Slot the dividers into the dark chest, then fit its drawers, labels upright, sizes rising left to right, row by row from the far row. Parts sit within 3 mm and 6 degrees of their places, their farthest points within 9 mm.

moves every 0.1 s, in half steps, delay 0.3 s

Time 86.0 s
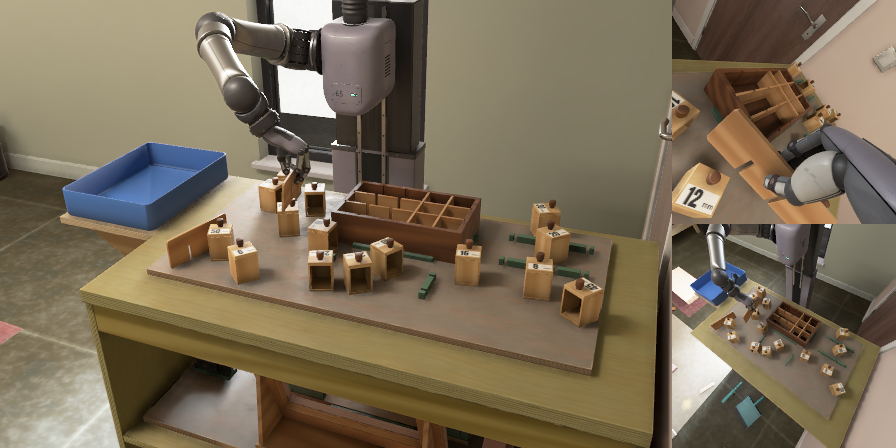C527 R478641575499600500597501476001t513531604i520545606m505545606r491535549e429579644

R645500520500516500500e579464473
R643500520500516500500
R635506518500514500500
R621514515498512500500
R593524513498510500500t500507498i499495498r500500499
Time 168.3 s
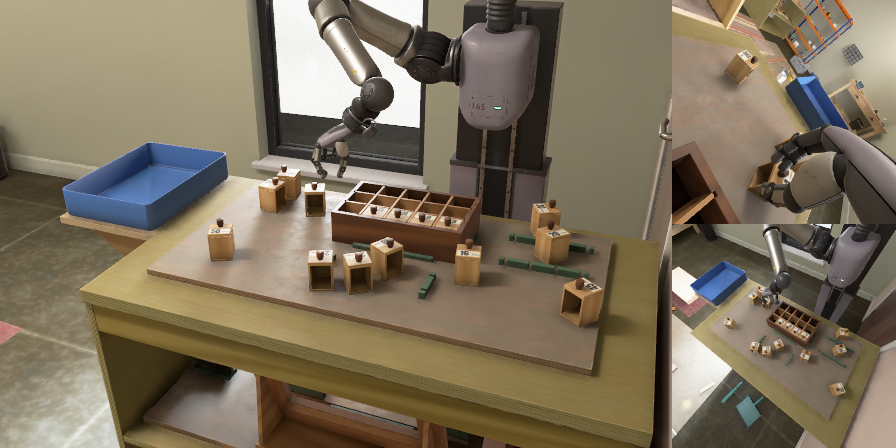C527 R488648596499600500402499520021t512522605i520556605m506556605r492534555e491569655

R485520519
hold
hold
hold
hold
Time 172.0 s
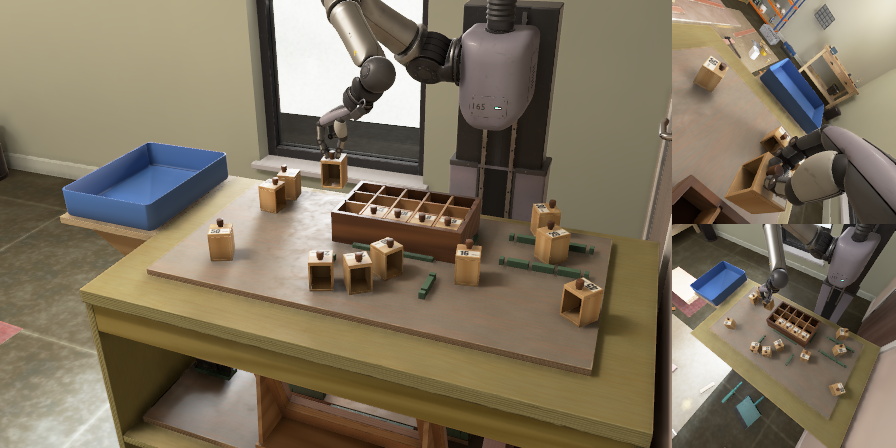C527 R496634582500600501414499551006t512530605i520549605m506548605r492535547e501561637

R513530485498506500500
R506518496
hold
hold
hold
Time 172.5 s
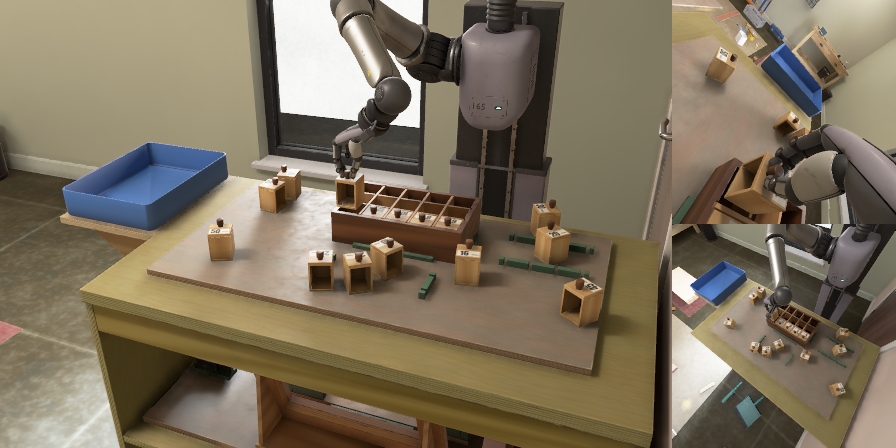C527 R501641574500600500420500560006t512530605i520549605m506548605r492535547e505564625

R506500502500496500500
R508502502500494502500
R508502500
R506504500
R504506500
R504510500
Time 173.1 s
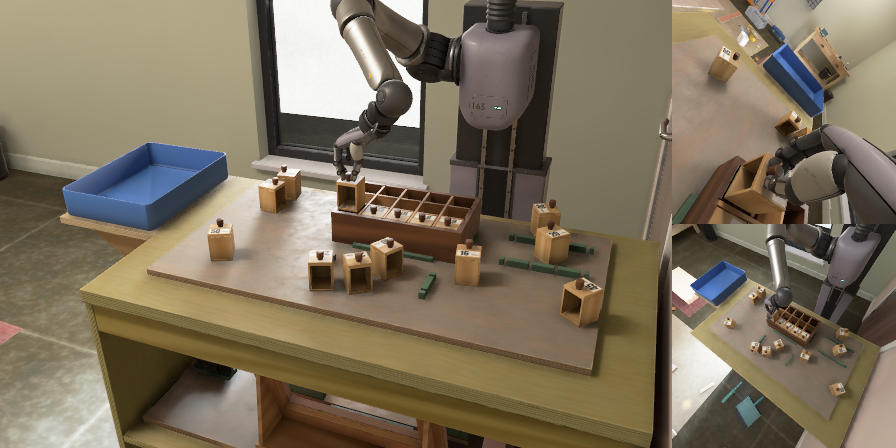C527 R501641574499600500418499558006t512530605i520549605m506548605r492535547e506564625

hold
hold
hold
hold
R502508500502500502500t501518493i499491496m499492497r500501499
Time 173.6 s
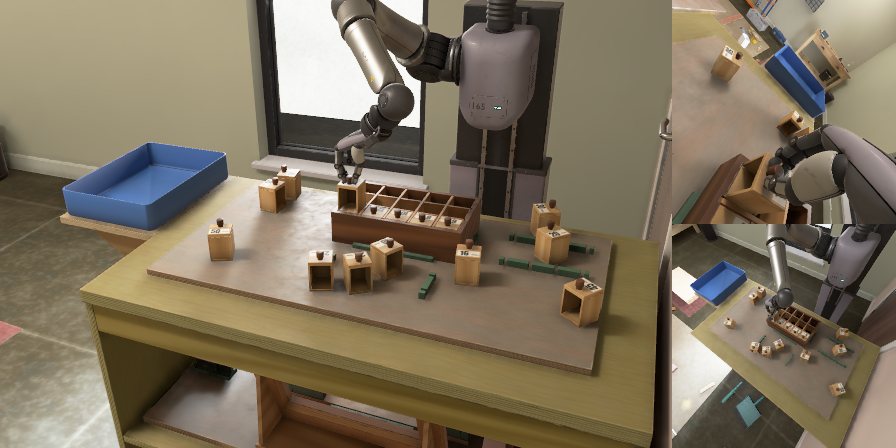C527 R502643574499600500418499558006t512530605i520549605m506548605r492535547e506565624

R502520500
R502536500504500502500e499520482
R502546500e497526480
R502556500e497530478
R502560500e497530478
R502552502
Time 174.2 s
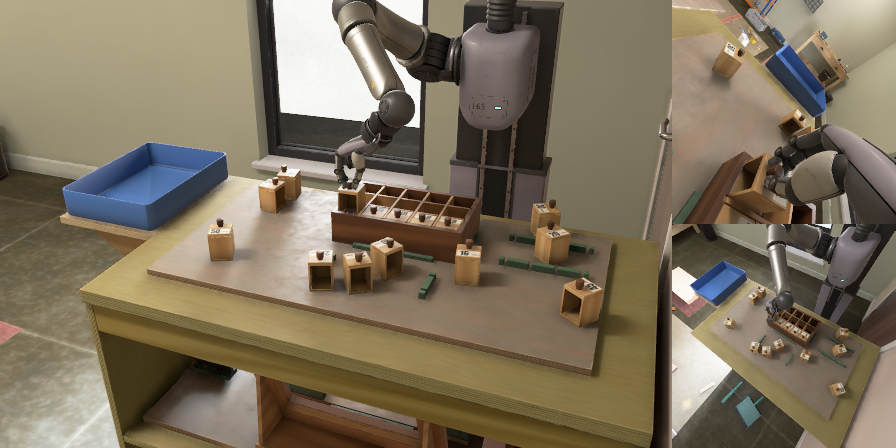C527 R502648574498600502418498558005t512530604i521549605m505548606r492536547e506567622

R502540502
R502522502
hold
hold
hold
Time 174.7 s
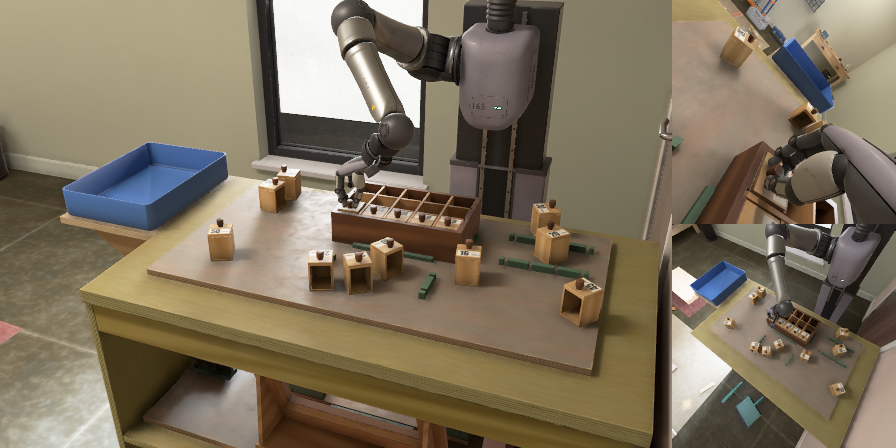C527 R502658574498600502418497558005t512530604i521549605m505548606r492536547e506572618

Rt500509497i499496498m500496498
R502498500t500499500i500499500m500499500
Rt500498500i500501500m500501500
R502494500t500497500i500503500m500503500
R504482500t500497500i500504500m500504500
R506468498500498500500t500494500i500507500m500508500r500499502
R521452487500488500500i499504500m500506499r500498505
R539446474500476500500r500498506
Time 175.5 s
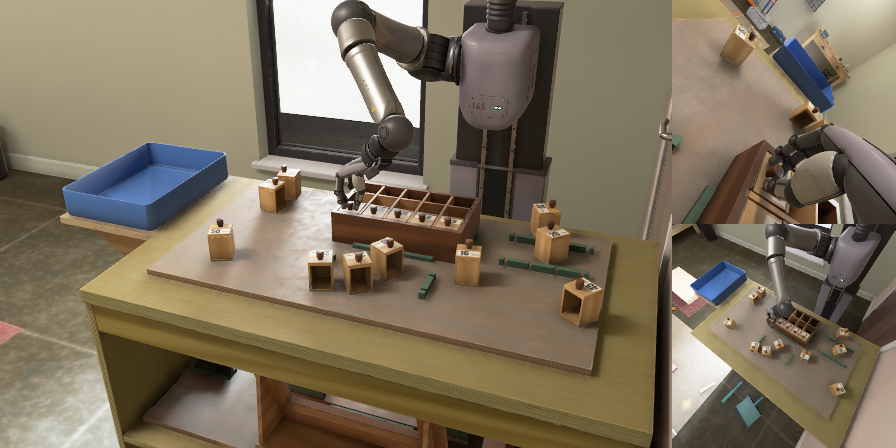C527 R502657574498600502418497558012t512527605i521552605m505551606r492536547e506572618

R565452454500458500500m500501500r500498505e531478486
R589468437500446500500t501500500r500500504e540486472
R604482426500436500500r500500503e548494461
R610492422500432498500m500499500e554498455
R612498419500430498500e556502457
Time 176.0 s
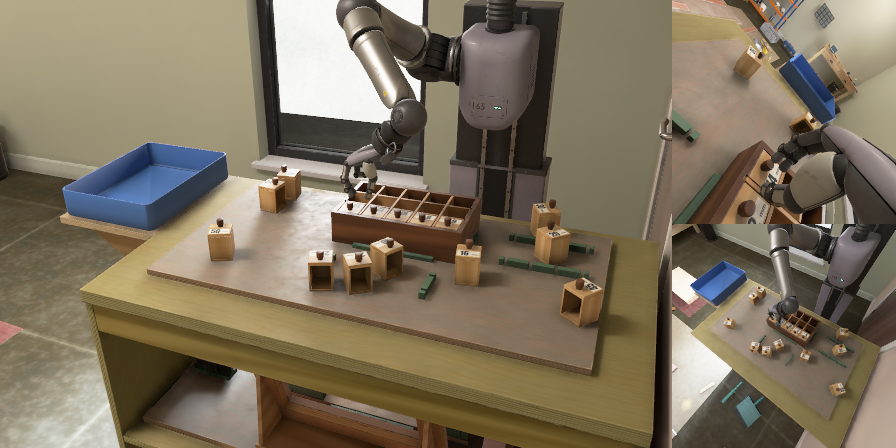C527 R510648567498600502409498541021t512522605i520556605m505557605r492534553e510567617

R612500419500428498500e556506457
R614500421500428498500e554508461
R614500421498428496500e552510463
R612502421498430496500e550514465
R608502422500432498500e550518467
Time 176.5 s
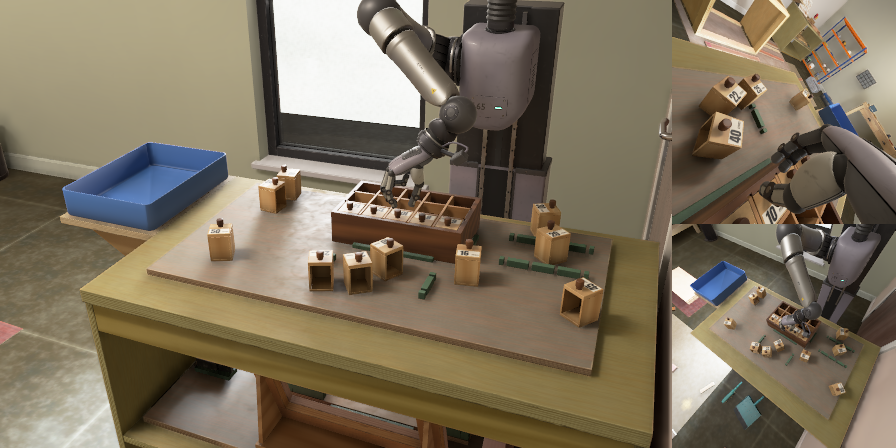C527 R532647551498600501400498493021t513523605i520556605m505556605r492534555e521568608

R598508430500438498500e544522469
R585514441500446498500e538526472
R560522459500462498500
R539524474498474498500
R519520489
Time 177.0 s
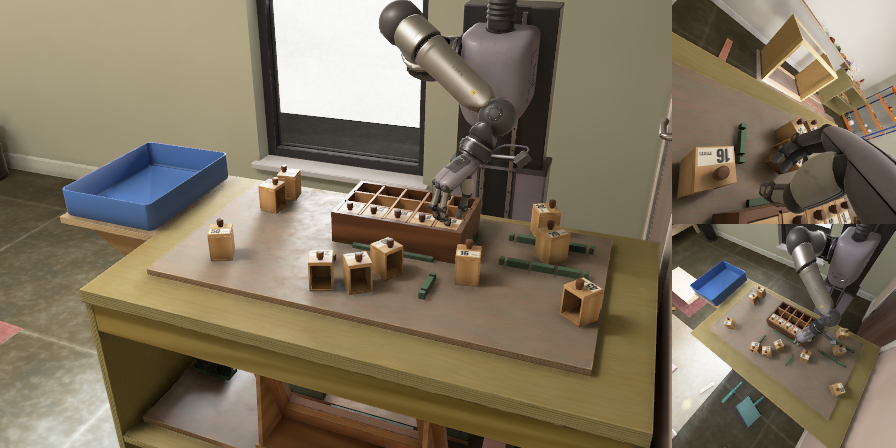C527 R552649536500600501413500450021t513523605i520556605m505556605r492534555e531571601

R510510495
hold
R502500500500500500500
hold
hold
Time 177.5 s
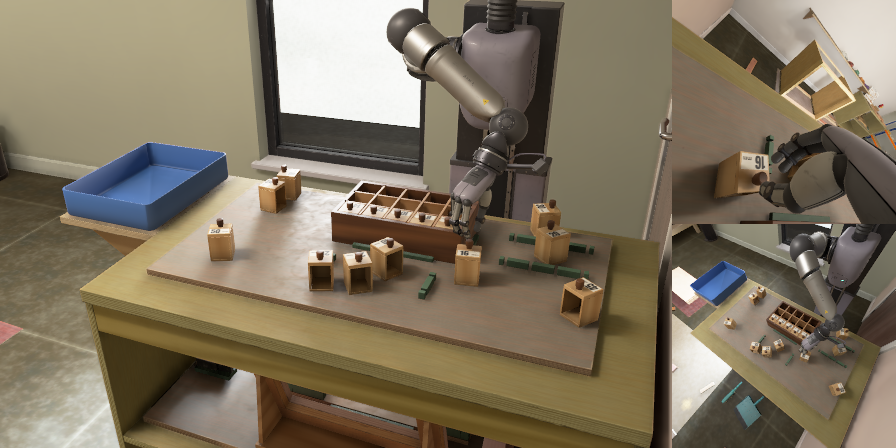C527 R557652532500600500420500440021t513523605i520556605m505556605r492534555e534574599

R500506502
R500514502
R500526502
R500532502
R500532502
R500528502t500505500i500497500m500495500
R502518502i500496500
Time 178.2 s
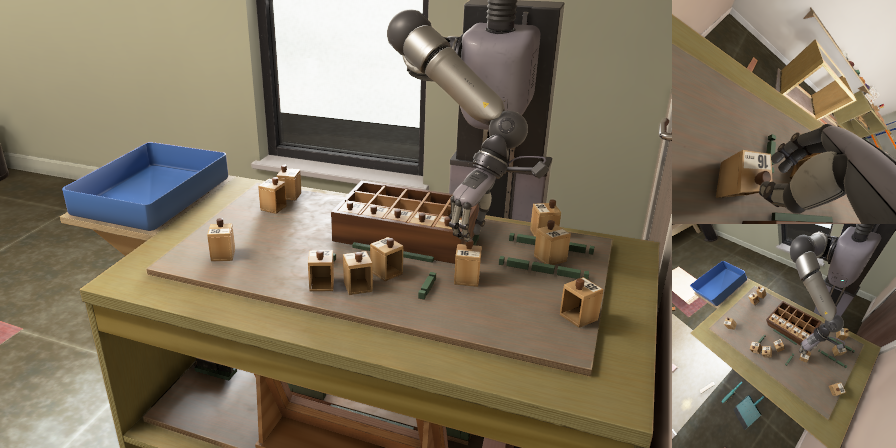C527 R557655532500600500420500440021t513523605i520556605m505556605r492534555e534576598

R500510502t500505500m500494500
R500504502t500505500i500496500m500494500
Rt500505500i500496501m500494500
Ri500496500m500499499
Rt500500499i500495500m500500499
